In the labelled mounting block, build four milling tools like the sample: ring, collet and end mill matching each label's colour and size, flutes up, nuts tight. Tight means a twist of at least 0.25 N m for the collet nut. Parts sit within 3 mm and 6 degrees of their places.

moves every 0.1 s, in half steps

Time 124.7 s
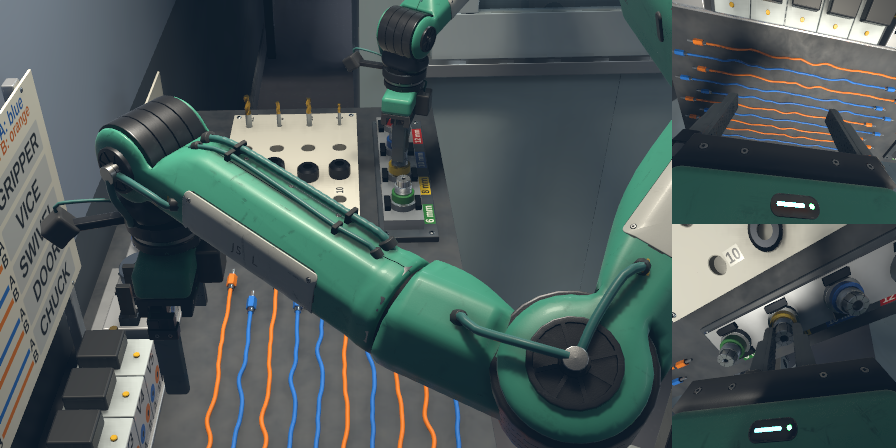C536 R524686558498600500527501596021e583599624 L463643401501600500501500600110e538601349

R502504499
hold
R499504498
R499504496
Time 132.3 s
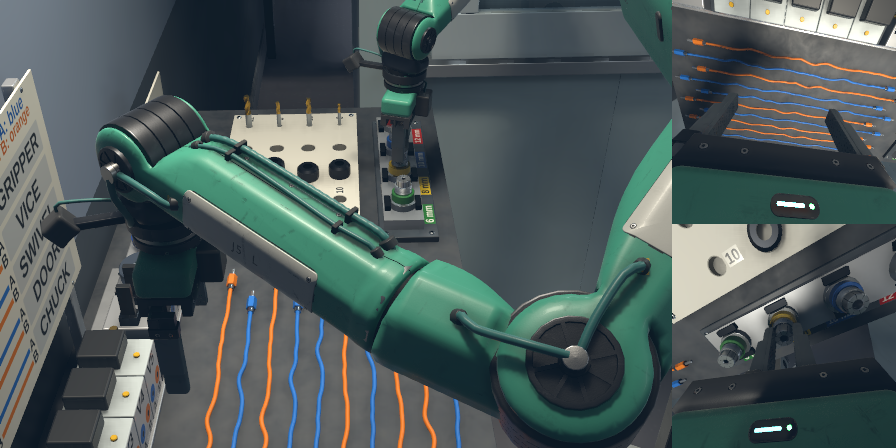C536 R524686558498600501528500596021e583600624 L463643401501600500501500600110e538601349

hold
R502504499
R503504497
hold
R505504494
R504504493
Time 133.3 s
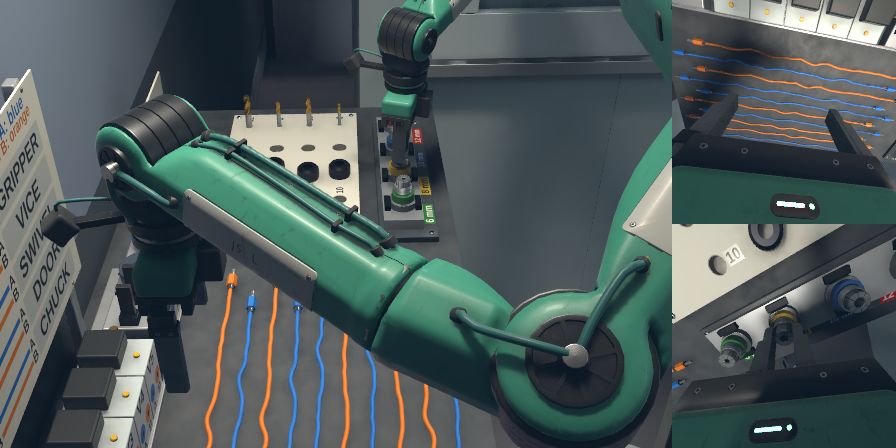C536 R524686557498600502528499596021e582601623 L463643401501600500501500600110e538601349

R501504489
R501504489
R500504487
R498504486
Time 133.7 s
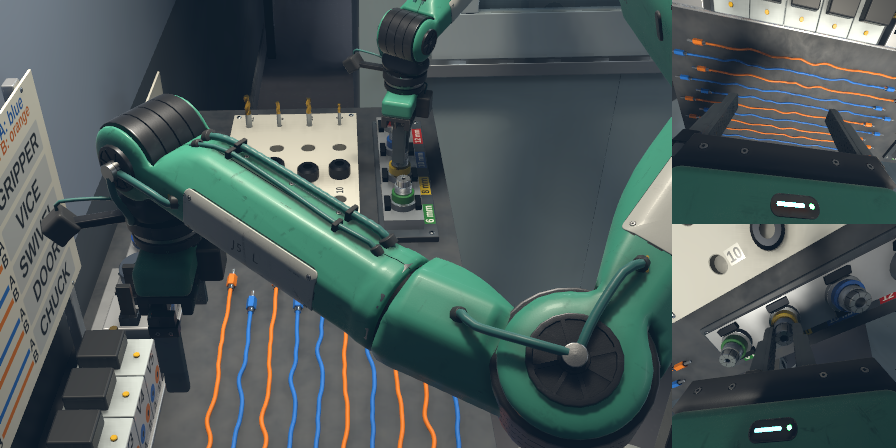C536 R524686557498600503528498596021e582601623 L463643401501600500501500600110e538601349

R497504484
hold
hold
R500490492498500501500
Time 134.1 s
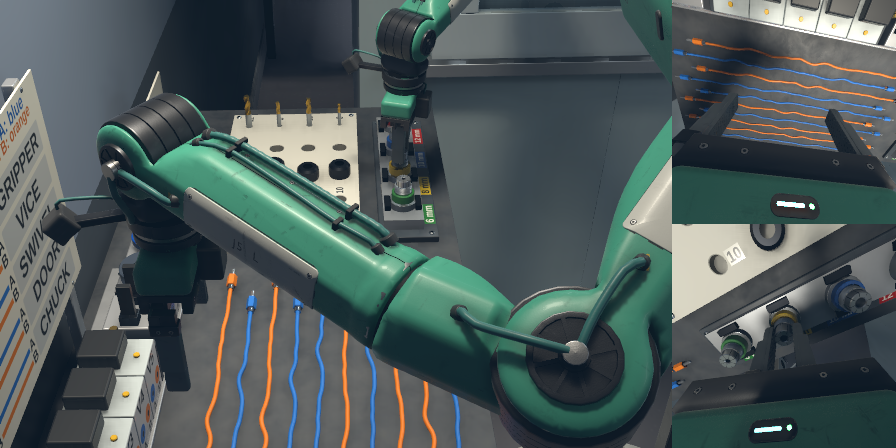C536 R524686557498600503528497596021e582602622 L463643401501600500501500600110e538601349

R498482486496500501500
R498476486494500502500
R500474485495500504500
R500480487
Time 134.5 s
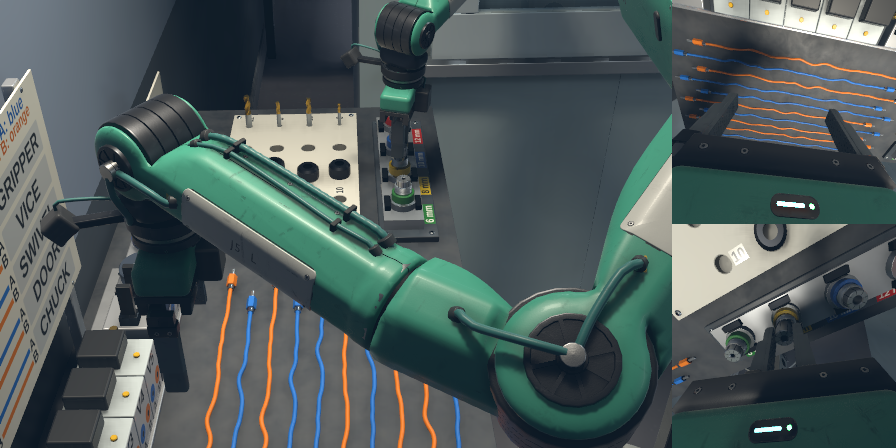C536 R523682556498600503528498596021e581600623 L463643401501600500501500600110e538601349

hold
hold
hold
hold
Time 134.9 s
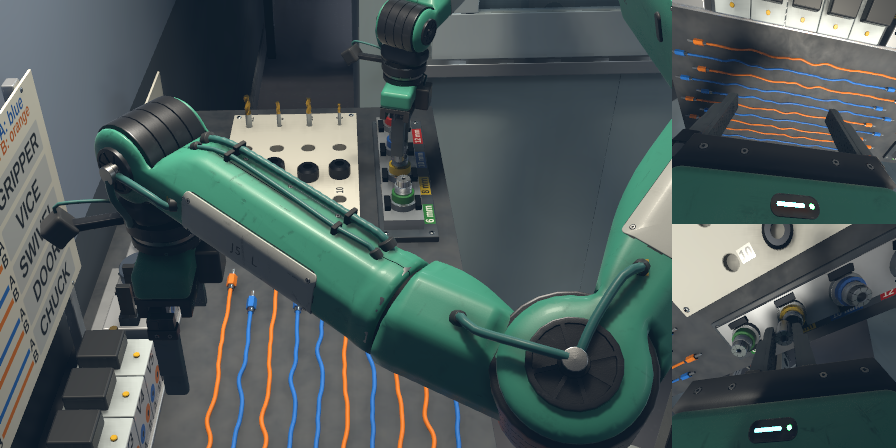C536 R523681555498600501528500596021e582600623 L463643400501600500501500600110e538601349

hold
R504498501
R505498503
hold
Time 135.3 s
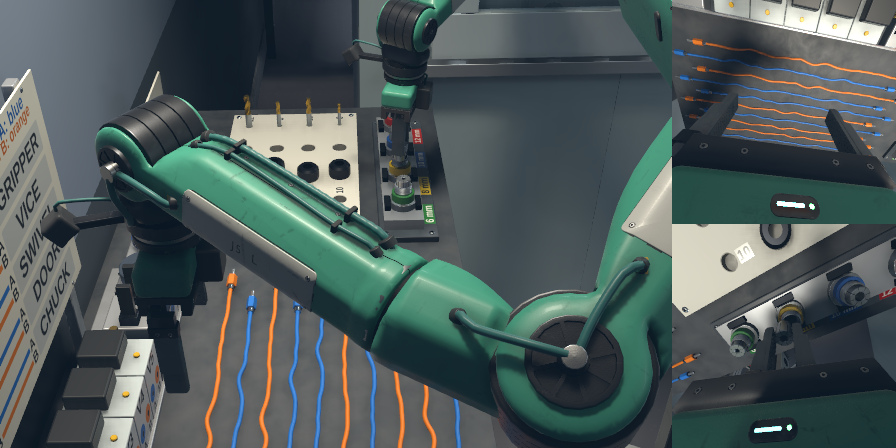C536 R523681555498600501528500596021e582600623 L463643401501600500501500600110e538601349

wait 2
R502500499
R501500504
R500502506
R498506509
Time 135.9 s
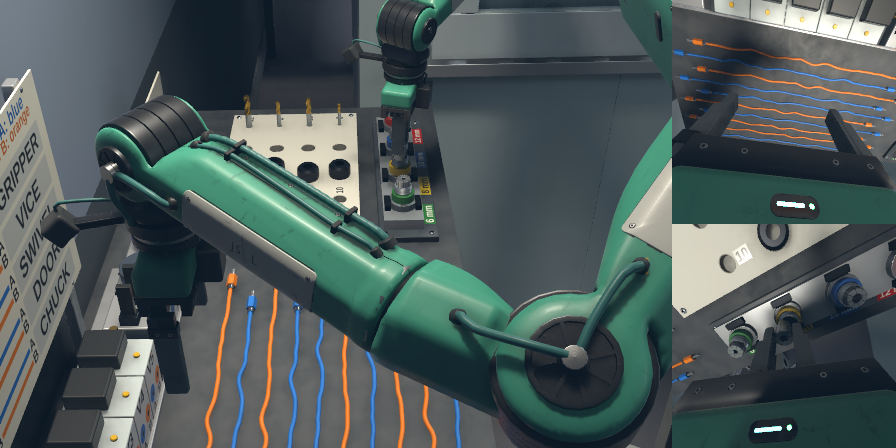C536 R523681556498600501528500596021e582599624 L463643401501600500501500600110e538601349

R498508509
R500514506
R501516504
R501498502500500500500
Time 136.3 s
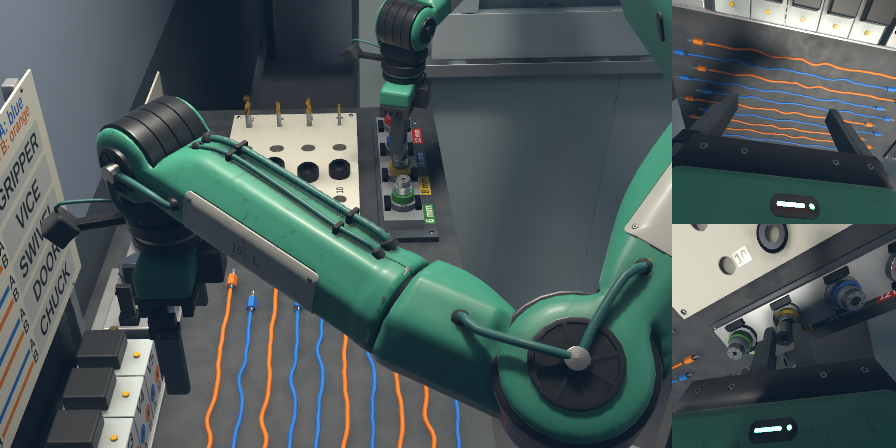C536 R523681557497600500528500596021e582599624 L463643400501600500501500600110e538601349

R503498503
hold
hold
hold
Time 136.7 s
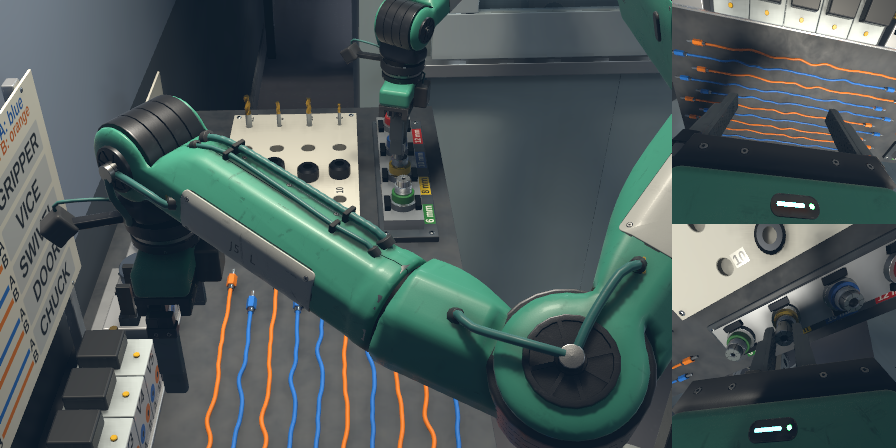C536 R523682557498600500528500596021e582599624 L462643401501600500501500600110e538601349

hold
R502498499
R501502502
R501504502
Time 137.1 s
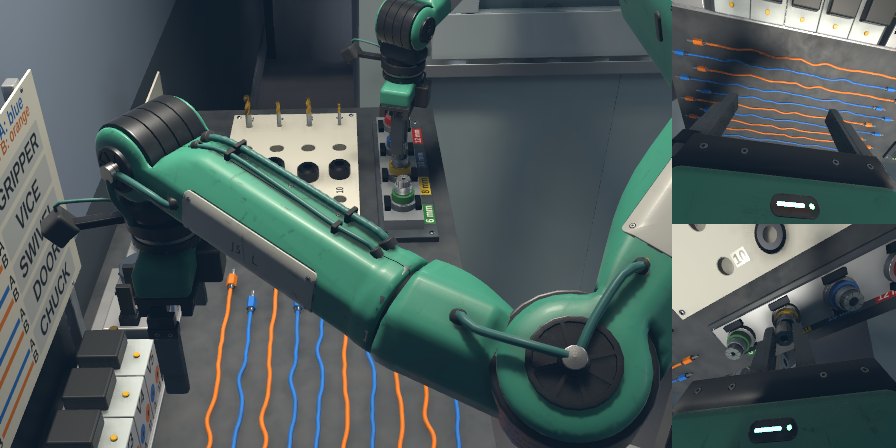C536 R523682557498600500528500596021e583599624 L463643401501600500501500600110e538601349

R502504499
R503504497
R502506499
R502506499
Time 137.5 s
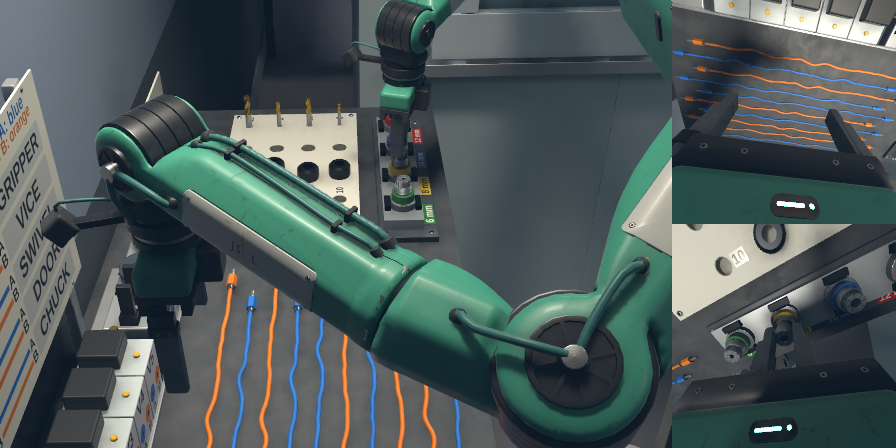C536 R523683557498600500528500596021e583599624 L463643401501600500501500600110e538601349

R502504499
R502504499
R502504499
R501504498
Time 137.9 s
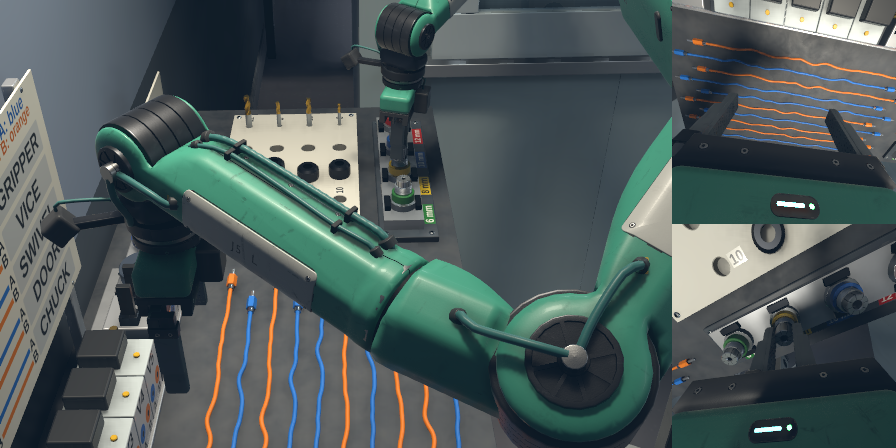C536 R523684557498600500528500596021e583600624 L463643401501600500501500600110e538601349

R501504498
R499504498
R500504500
R499502498501500502500
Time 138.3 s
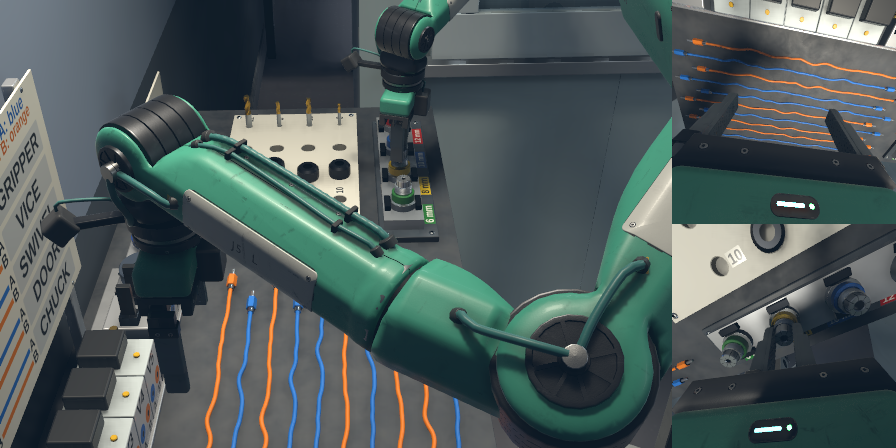C536 R523685557498600501528500596021e583601623 L463643401501600500501500600110e538601349

R499502498
hold
R499502498
hold
R500504500
hold
R502506499
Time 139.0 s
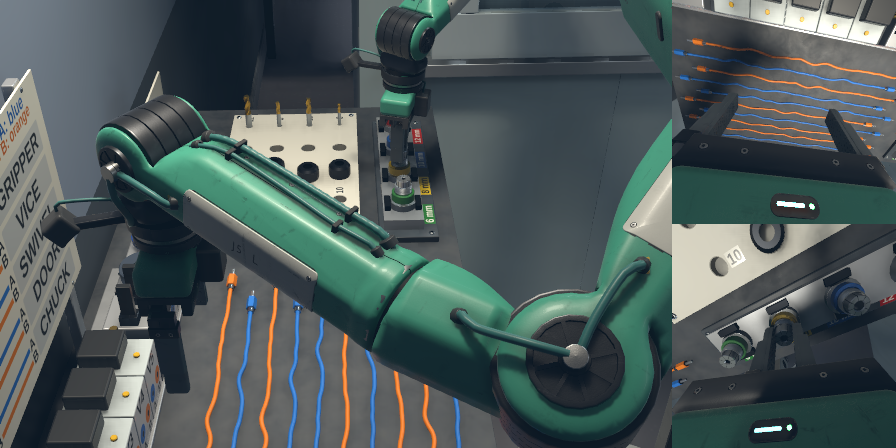C536 R523686558498600501528500596021e582601623 L463643401501600500501500600110e538601349

R502504499
R502504499500498500500
hold
R499504498
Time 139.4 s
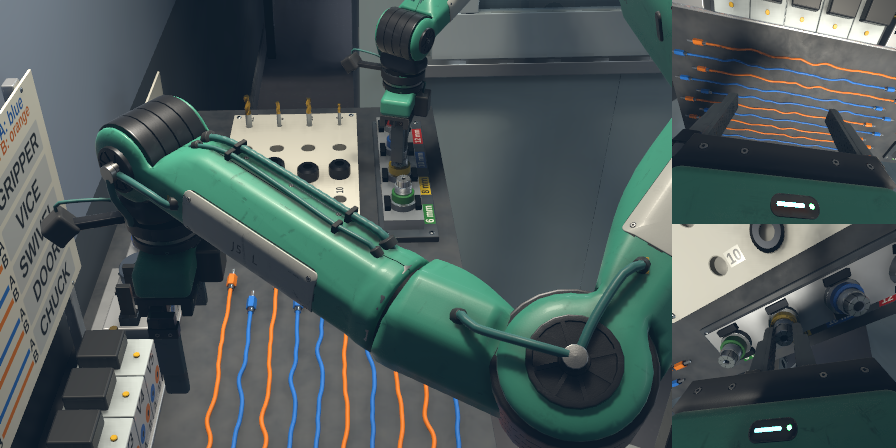C536 R523686558498600502527499596021e582601623 L463643401501600500501500600110e538601349

R501504498
hold
R504502499
hold
R502504499
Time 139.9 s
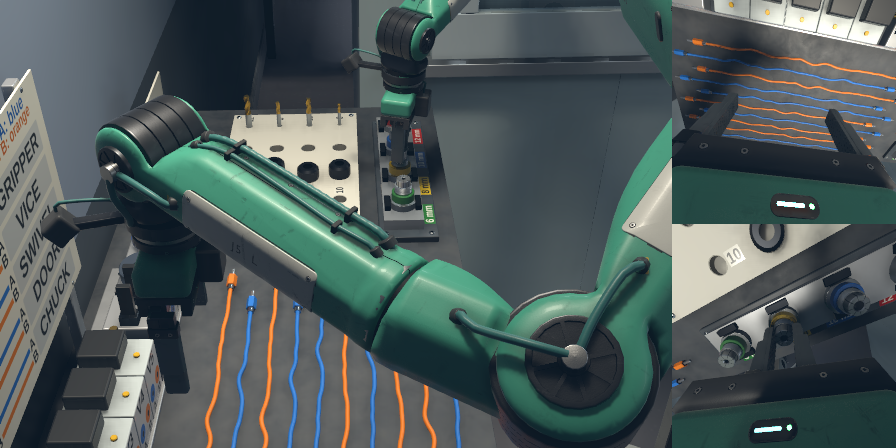C536 R523686558498600501527499596021e583601623 L463643401501600500501500600110e538601349

hold
R503506497
R501504496
R498504494
hold
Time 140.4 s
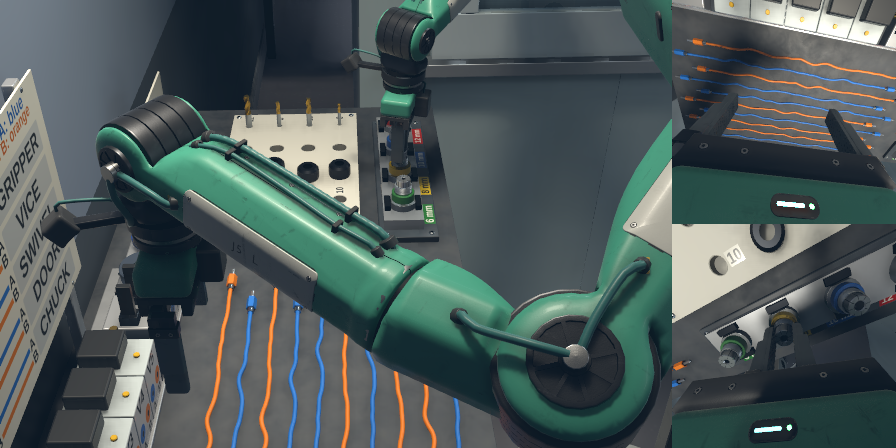C536 R523686557498600502527499596021e582601623 L463643401501600500501500600110e538601349

R498504499
hold
R497504497
R498504499
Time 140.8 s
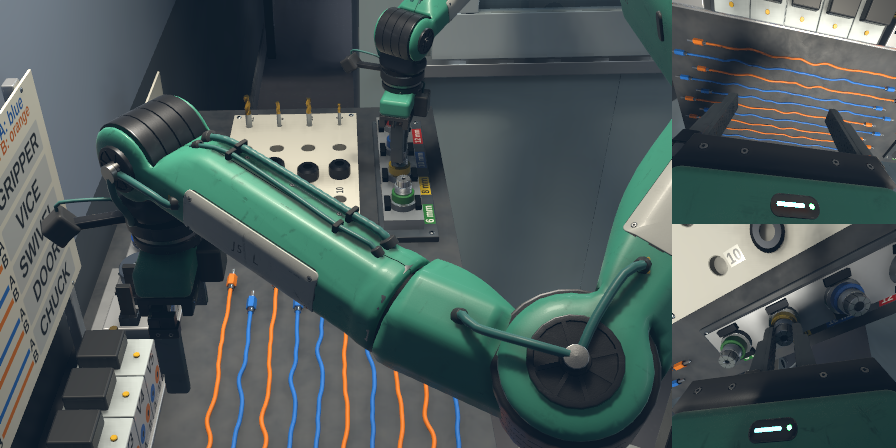C536 R523686558499600502527499596021e582601623 L463643401501600500501500600110e538601349

R498502501
hold
R500504500
R502504499
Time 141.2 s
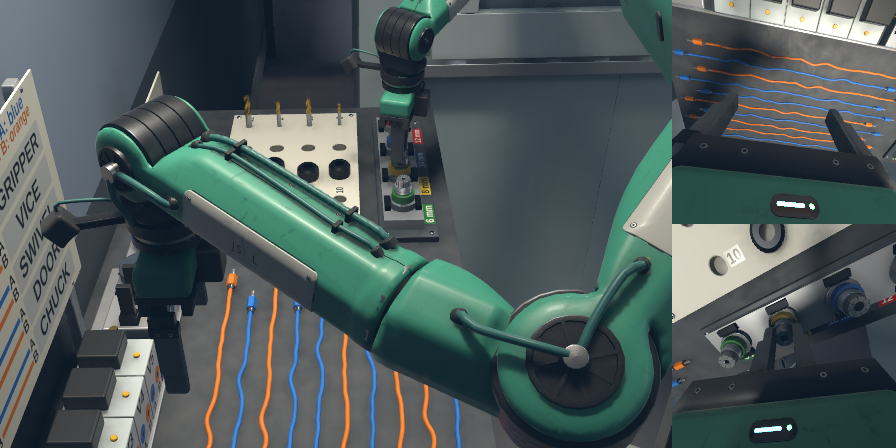C536 R523686558499600501527499596021e582601623 L463643401501600500501500600110e538601349

hold
R504504499
R503504497
R503504495
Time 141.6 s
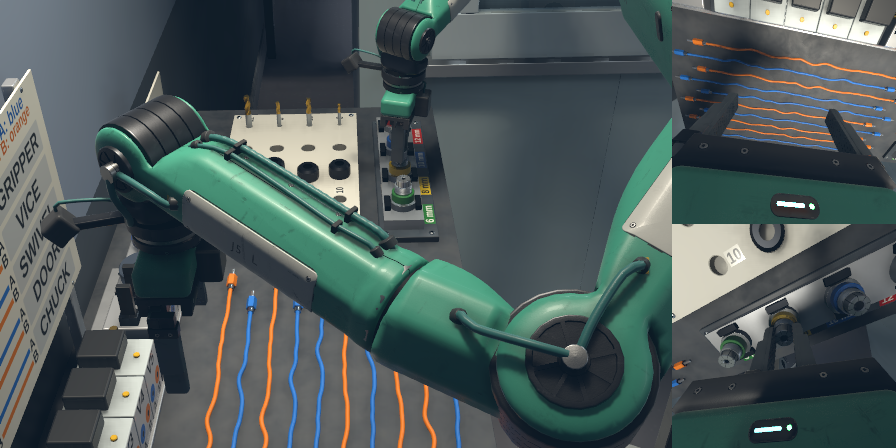C536 R523686558498600502527499596021e583601623 L463643401501600500501500600110e538601349

hold
R502504493
hold
R500502492
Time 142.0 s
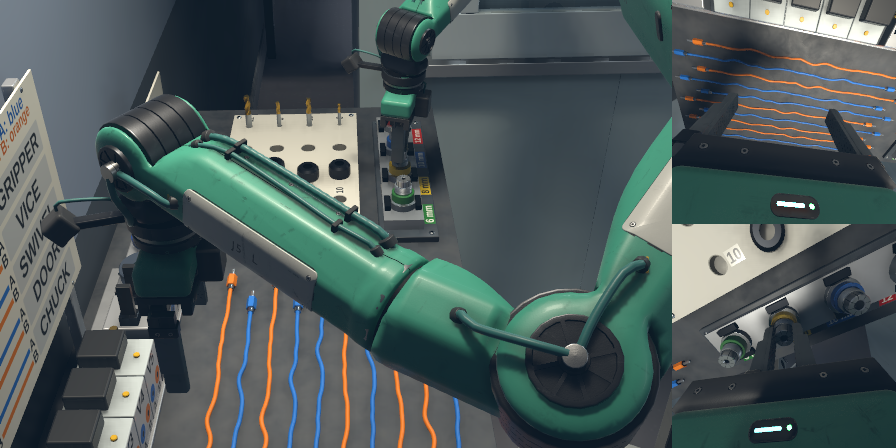C536 R523686557498600502527498596021e582601623 L463643401501600500501500600110e538601349

R499504490
R497504490
R496504493
R494502493
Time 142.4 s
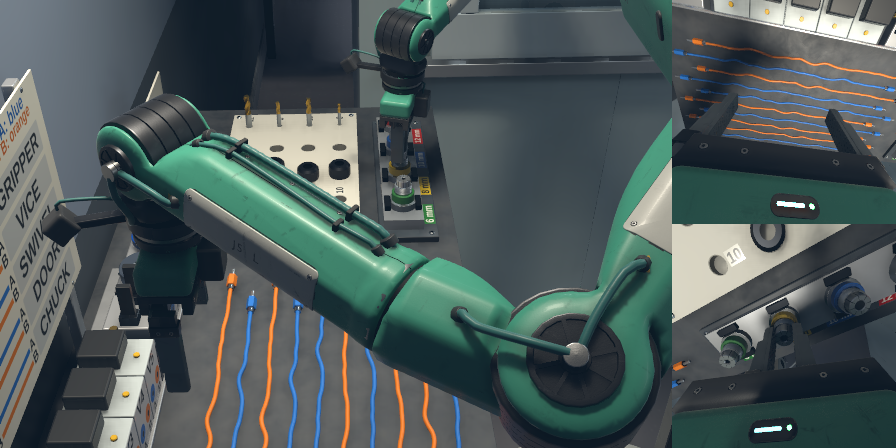C536 R523686557499600502527498596021e582602622 L463643401501600500501500600110e538601349

R493502492
R492504494
R493502496
R496502499
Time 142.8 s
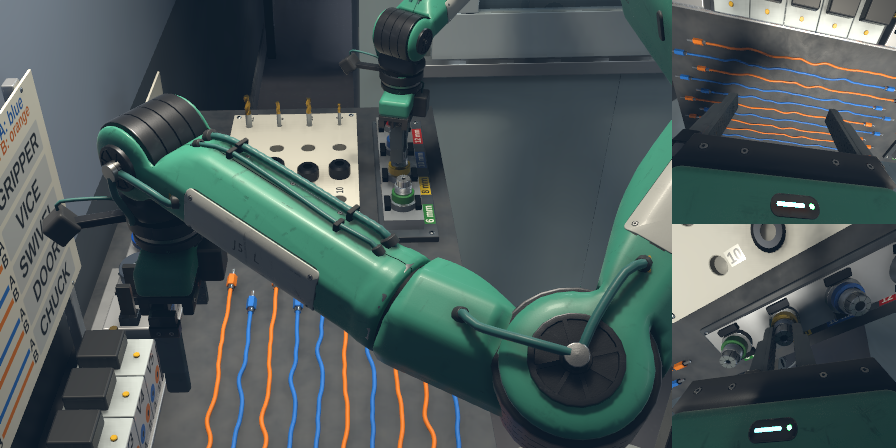C536 R523686557500600502527498596021e582602622 L463643401501600500501500600110e538601349

R498502501
R501502502
R502504501
R505504503
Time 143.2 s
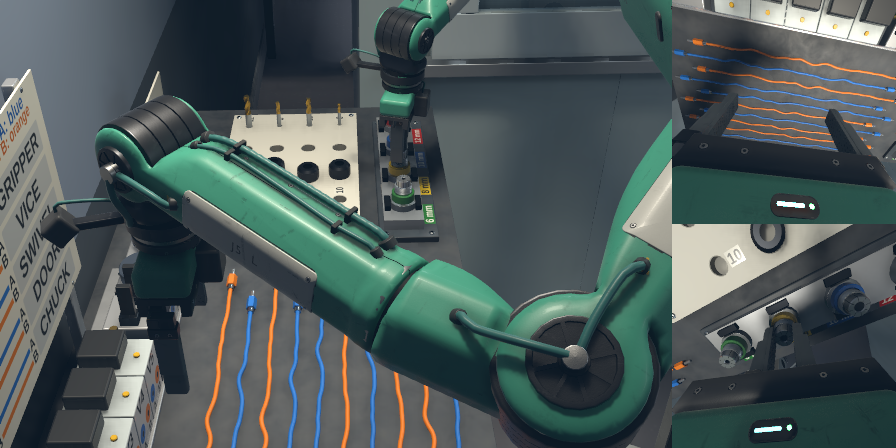C536 R523686558498600501527499596021e582601623 L463643401501600500501500600110e538601349

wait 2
R502502499
hold
R502504499
hold
R502506499
R502506501
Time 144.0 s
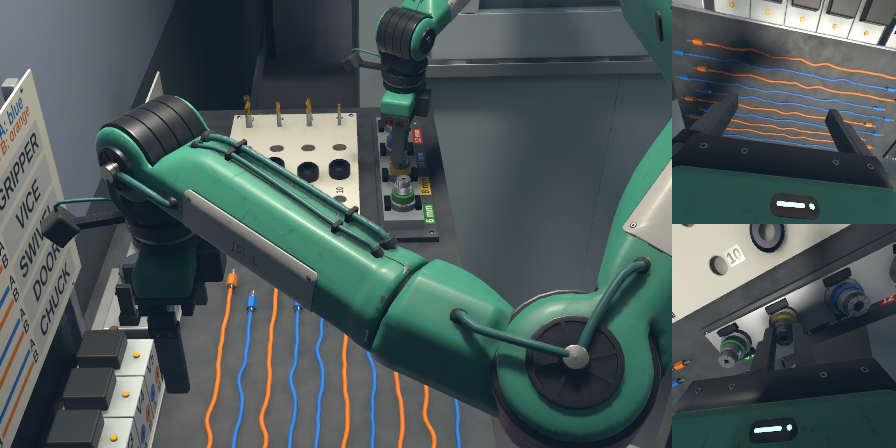C536 R523686558498600501527499596021e583601623 L463643401501600500501500600110e538601349

R502504501500498500500
R503504503
R504504505
hold
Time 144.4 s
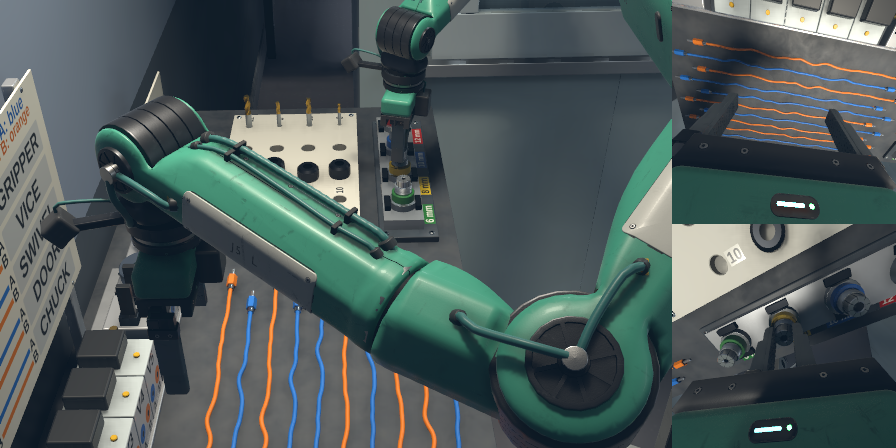C536 R523686558498600501526500597021e583600623 L463643401501600500501500600110e538601349

R506504507
R509504508
hold
R506506507
R508506506
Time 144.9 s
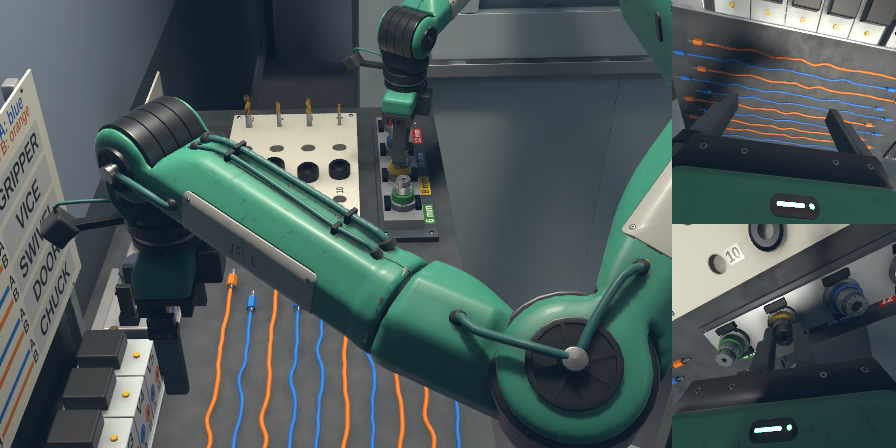C536 R524686558498600500526500597021e584600624 L463643400501600500501500600110e538601349

R509504504
R512506505502500499500
R511506503
R513506502
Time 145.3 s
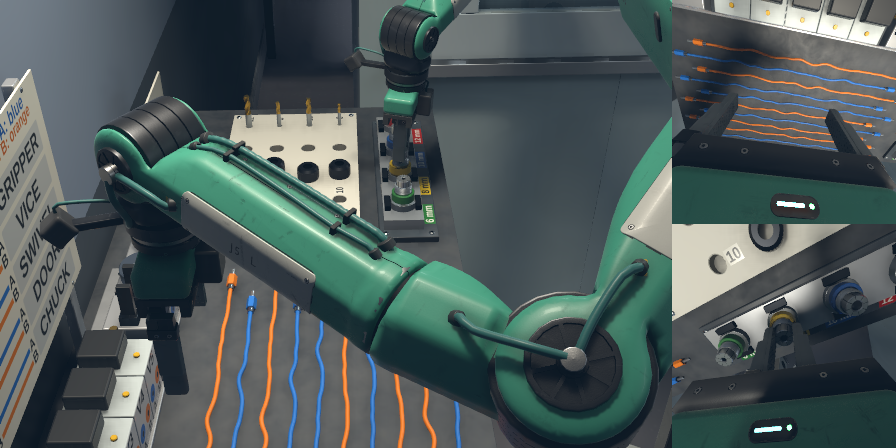C536 R524686558496600500526501597021e584599624 L462643401501600500501500600110e538601349

R515506500
R516506499
R516506497
R502498499500500500500
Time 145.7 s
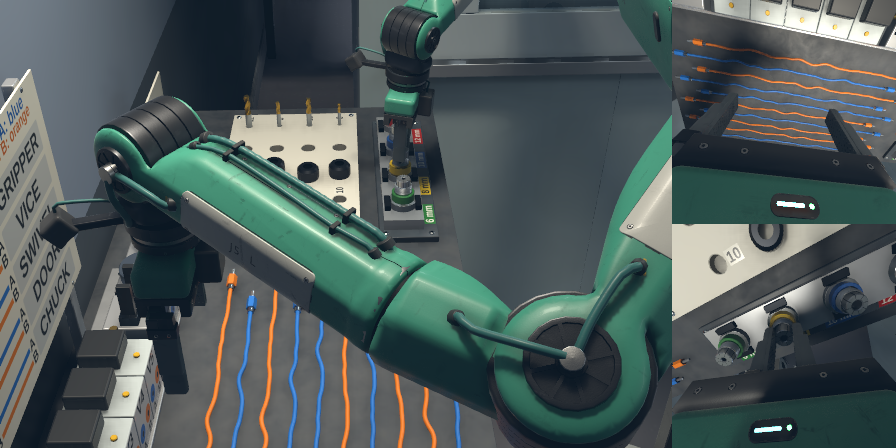C536 R524686558496600501526500597021e584599624 L462643401501600500501500600110e538601349

hold
hold
hold
hold
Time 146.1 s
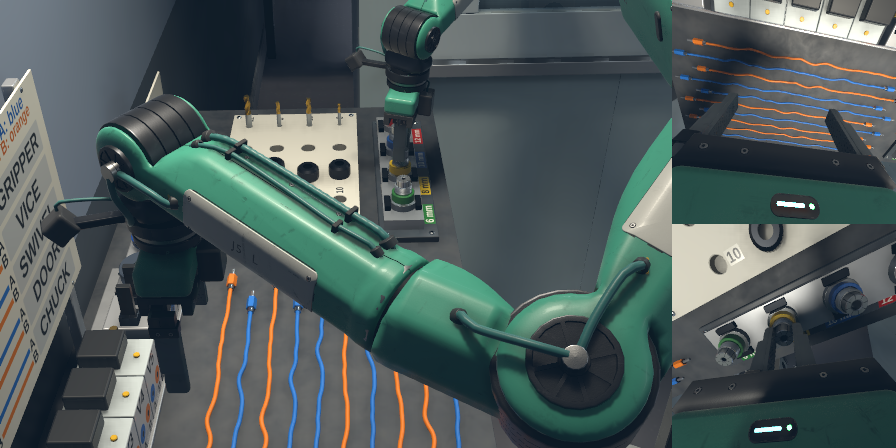C536 R524686558496600501526501597021e584600624 L463643401501600500501500600110e538601349

R504488501
R504478501
R504472499
R502474499
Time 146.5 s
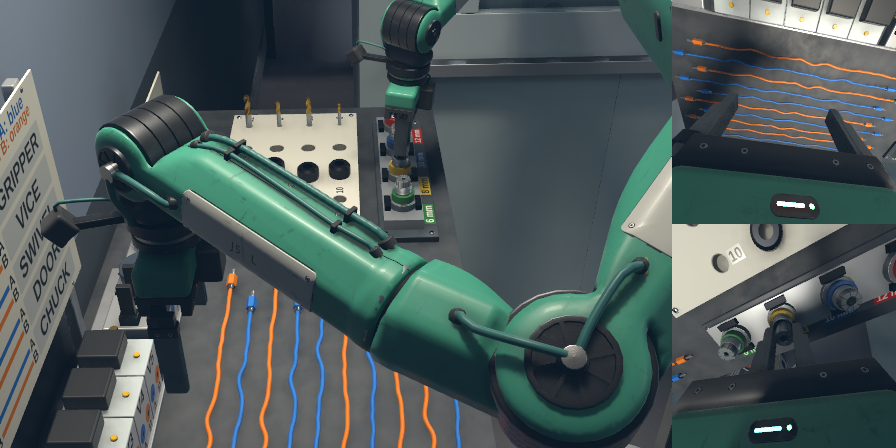C536 R524682558496600501526501597021e584598625 L463643401501600500501500600110e538601349

R500482500
hold
hold
hold
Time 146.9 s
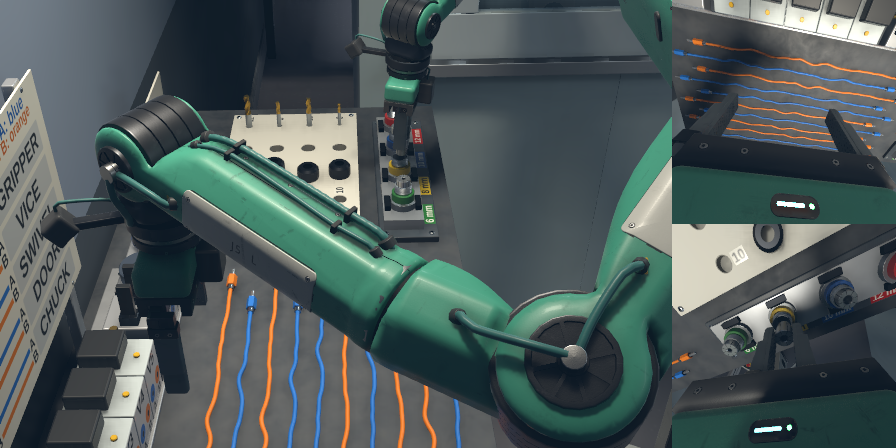C536 R524680558496600501526500597021e584597625 L463643401501600500501500600110e538601349

hold
R504498499
R503498497
hold
R501498498
R501498498
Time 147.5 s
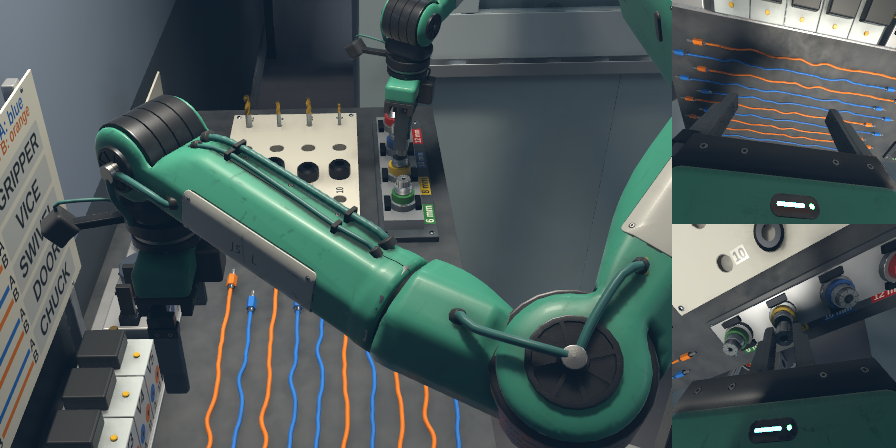C536 R524680558496600501526500597021e584597625 L463643401501600500501500600110e538601349

hold
hold
R502498499499500498500
R499500498500500494500
R499502496500500492500
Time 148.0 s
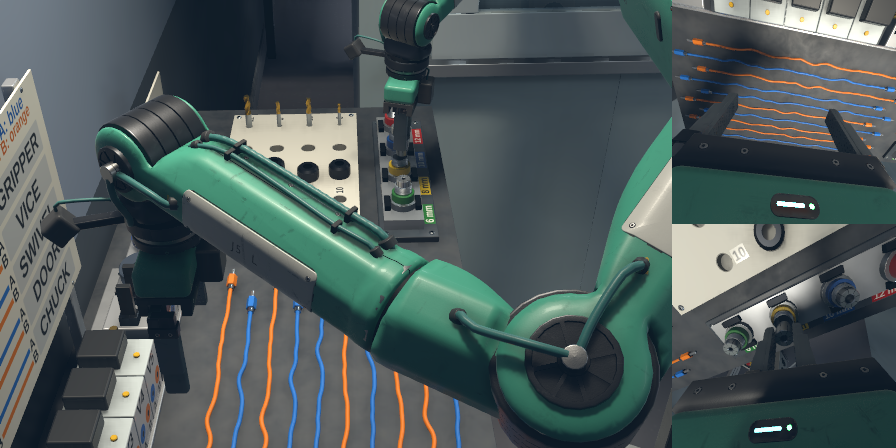C536 R524680558498600500526500597021e583598625 L463643401501600500501500600110e538601349

R499506498
R502508499
R502508499
R502508499
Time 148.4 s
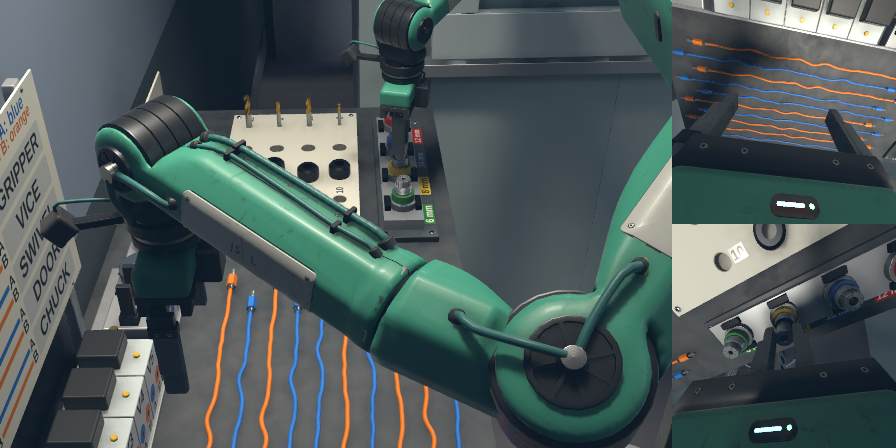C536 R524682557500600500526500597021e582599624 L463643401501600500501500600110e538601349

R502508499
R502506499
R502506499
R502508499
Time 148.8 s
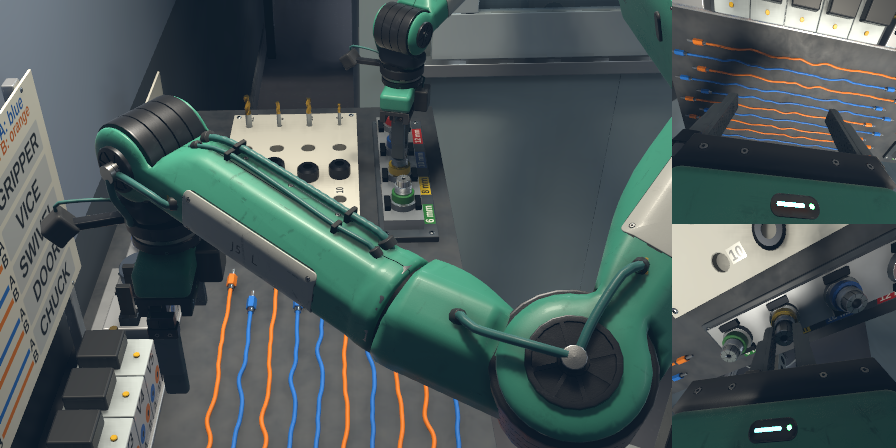C536 R524684557500600500526500597021e582600623 L463643401501600500501500600110e538601349

R504508499
R504506499
R502506499
R502506499
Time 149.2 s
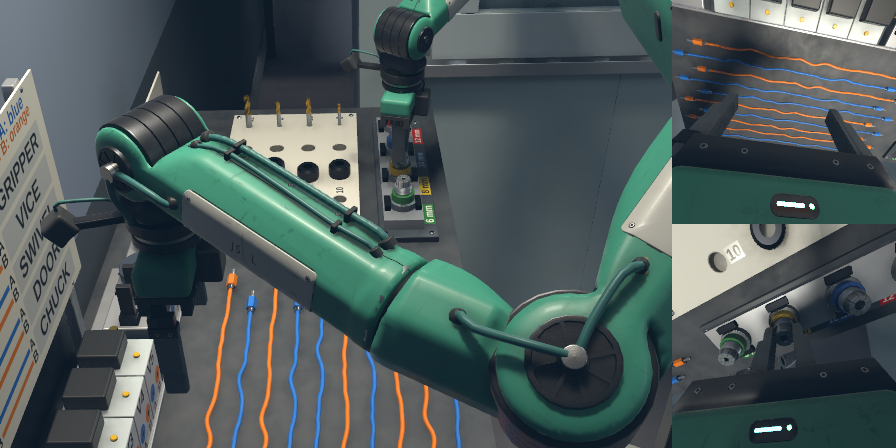C536 R524686557500600500526500597021e583601623 L463643401501600500501500600110e538601349

hold
hold
R502498499500500500500
hold
hold
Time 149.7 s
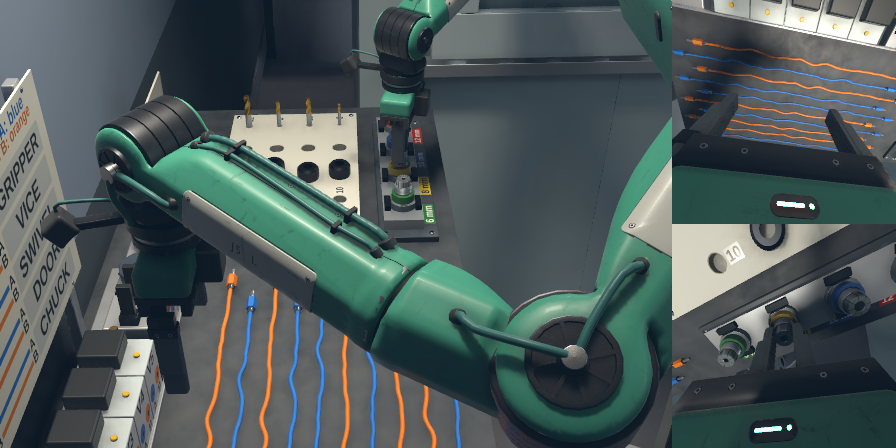C536 R523686558500600501526499597021e583601623 L463643401501600500501500600110e538601349

hold
R502498499500500500513
hold
hold
hold
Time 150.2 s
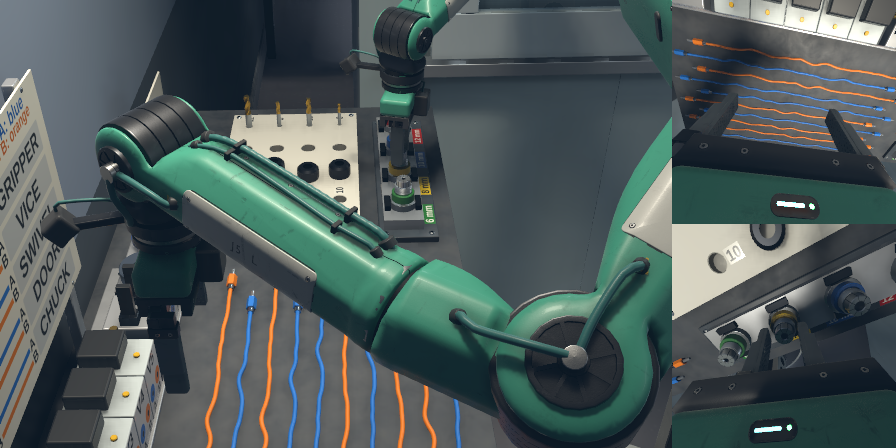C536 R524686557500600501526499597034e583601623 L463643401501600500501500600110e538601349

R501492502
R499476504
R492464521
R477466550
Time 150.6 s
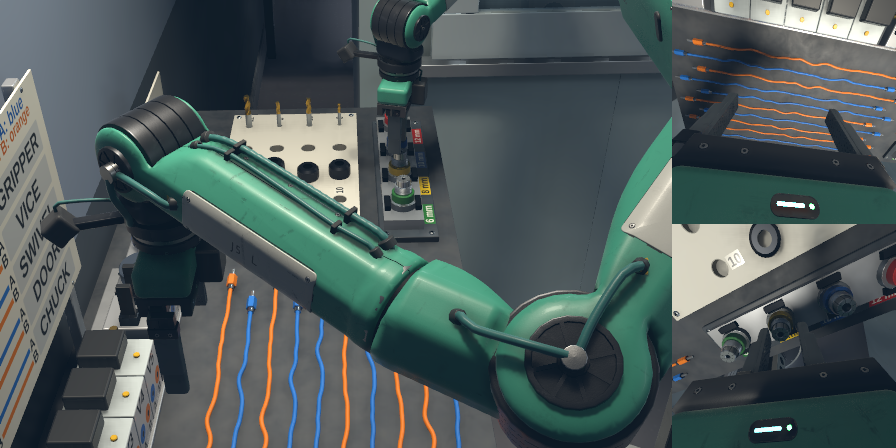C536 R522681561500600501526499597034e583598624 L463643401501600500501500600110e538601349

R466478575500500500487
R457494588
R456504592
R457508590
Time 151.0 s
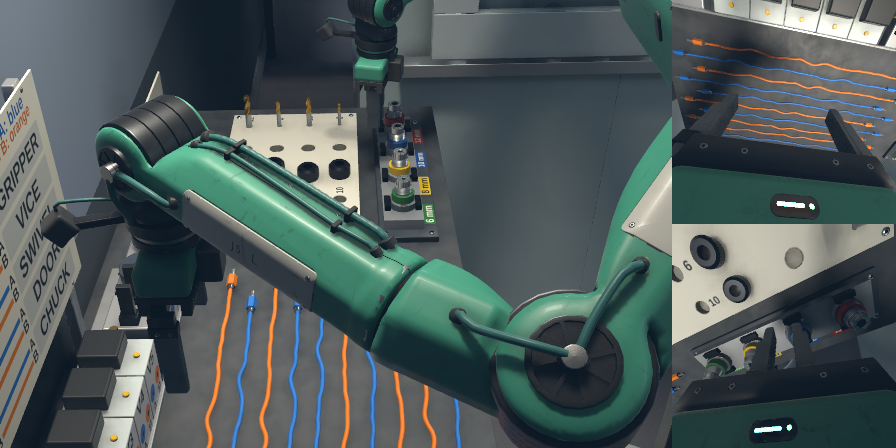C536 R513680579500600500526499597021e584591628 L463643401501600500501500600110e538601349

R458508591
R459508589
R457508588
R457508588
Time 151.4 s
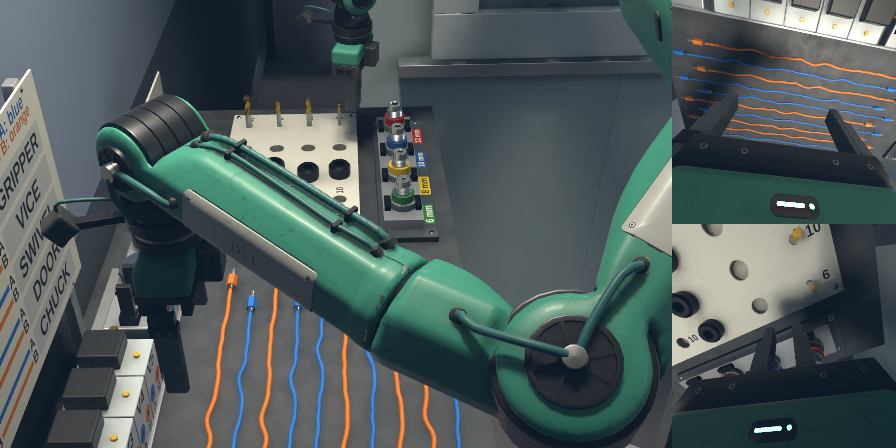C536 R503682598500600500526500597021e583589629 L463643401501600500501500600110e538601349

R462512578
R473514558
R485512534
R496506514
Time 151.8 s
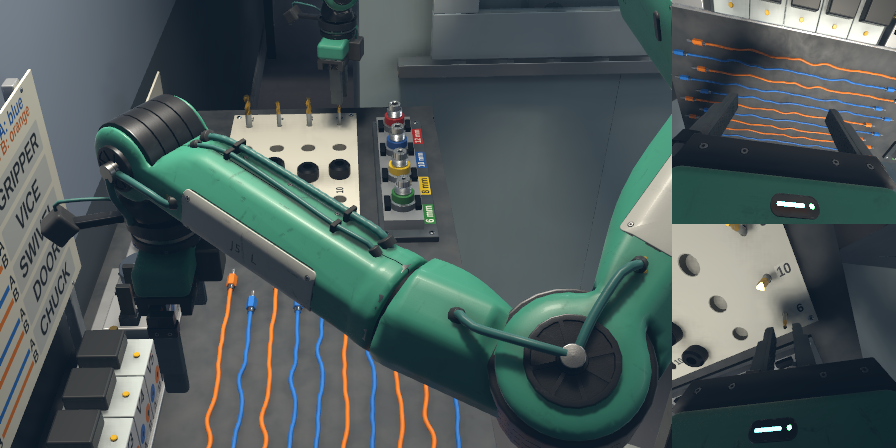C536 R498685609500600500526500597021e581591628 L462643401501600500501500600110e538601349

R501500502
hold
hold
R501516498
R501532498
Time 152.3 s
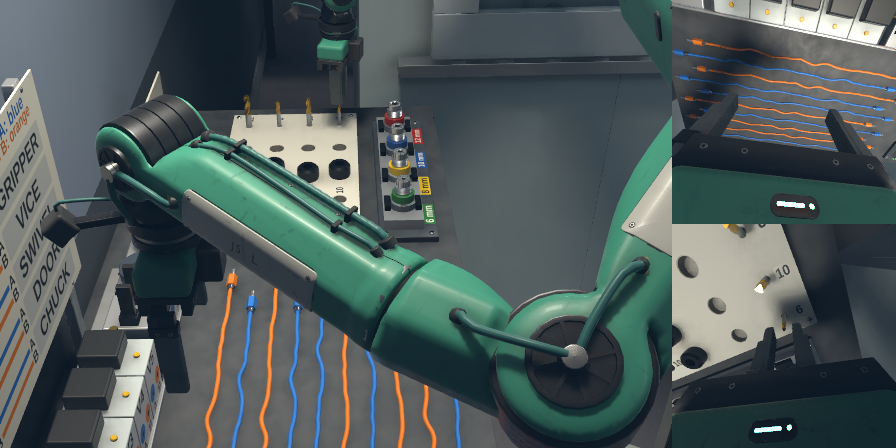C536 R498687609500600500526500597021e580592627 L463643401501600500501500600110e538601349

R501538498
R502532499
R502522499
R502512499
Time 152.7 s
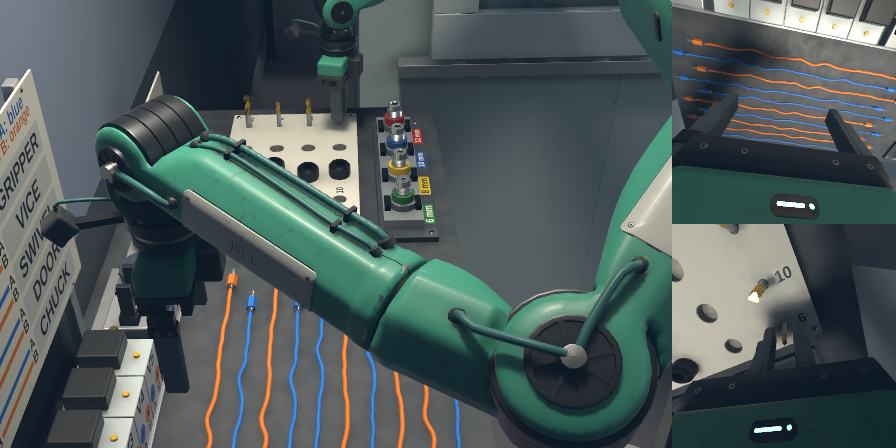C536 R498694609500600500526500597021e579596625 L463643401501600500501500600110e538601349

hold
hold
R502496499500500500479
hold
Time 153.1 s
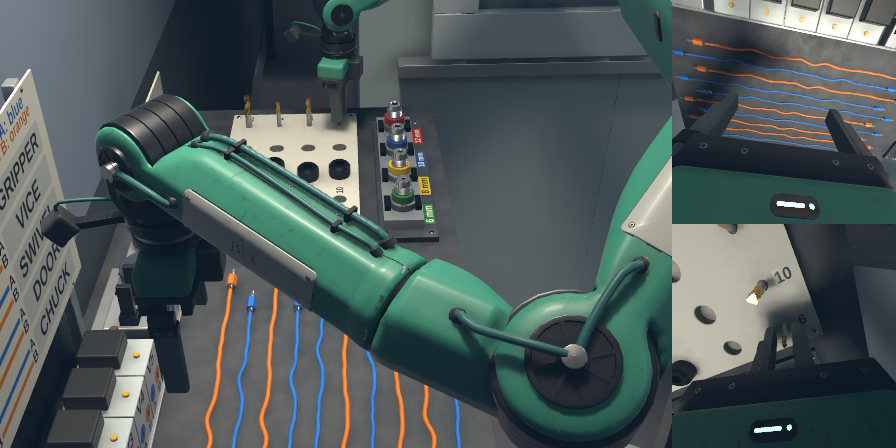C536 R498695609500600500526500597009e579596625 L463643401501600500501500600110e538601349

hold
hold
R503494497
R503470495
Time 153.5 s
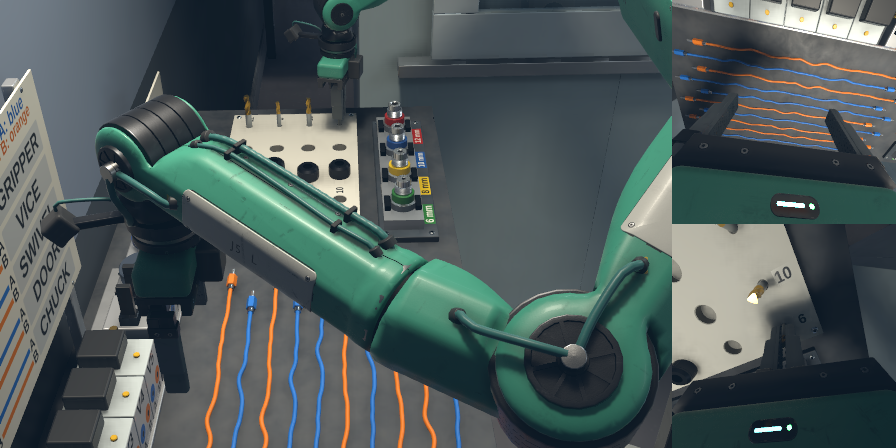C536 R498694609500600500526500597005e579596625 L463643401501600500501500600110e538601349

R505446488
R516440456e504468515
R527448421
R535462398
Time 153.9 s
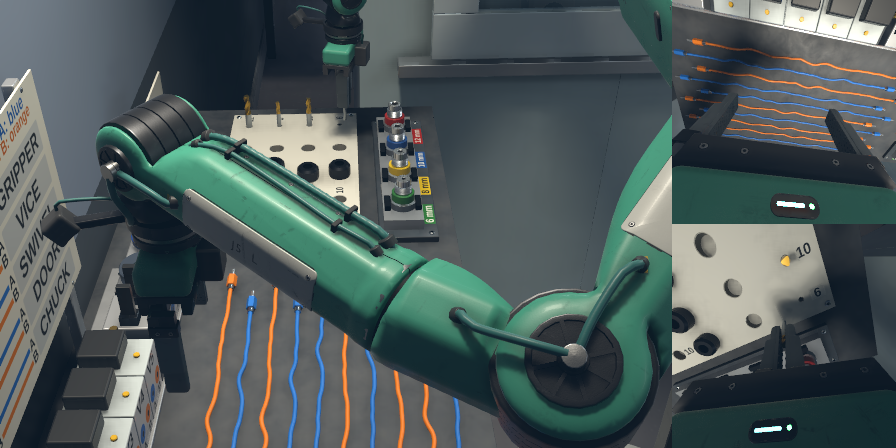C536 R501683598500600501526499597005e581590628 L463643401501600500501500600110e538601349

R535472392
R536480389
R537480391
R538480393
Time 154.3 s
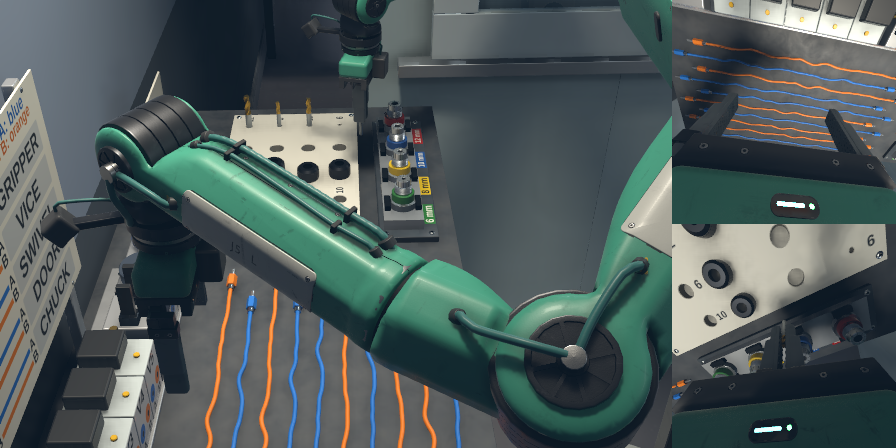C536 R509678575500600501526499597005e581593627 L463643401501600500501500600110e538601349

R536478389
R536478389
R535478392
R536480394
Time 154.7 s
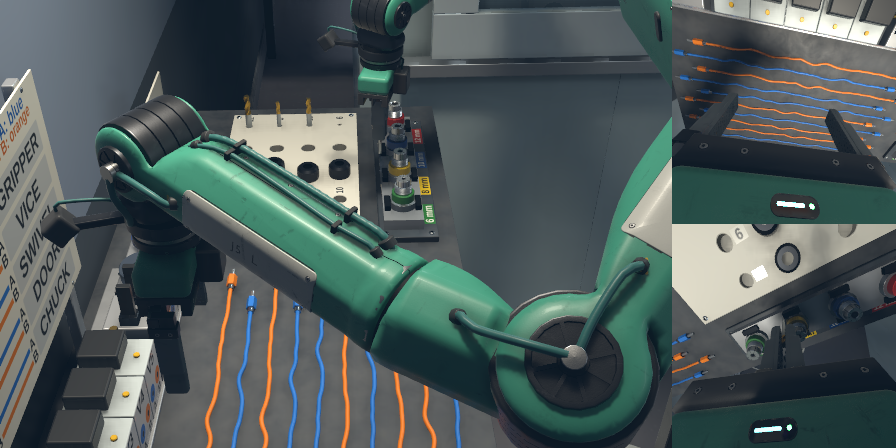C536 R516674553500600501526499597005e577601622 L463643401501600500501500600110e538601349

R535482398e467548460
R529490414e470542463
R520498440
R512500469
